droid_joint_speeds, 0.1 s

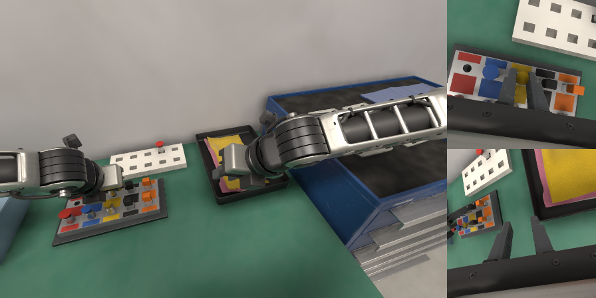R joints 93 62 -105 138 47 -55 -80, 411 -139 130, 56 32 -76, -5 -91 -42, 29. L joints 100 31 -123 103 -126 53 87, 533 127 56, 54 -3 -84, -5 -100 0, 17. Torso joints 402. Base. Head -20 40. Camera 120 -29 465, 72 -26 -64, -34 -94 0

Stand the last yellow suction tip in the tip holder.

[0.00, 0.00, 0.00, 0.00, 0.00, 0.00, 0.00, 0.74, -0.06, -0.01, -0.01, -0.04, -0.05, -0.02, 0.02, 1.00, 0.000, 0.000, 0.000, 0.00, 0.00, 0.00]
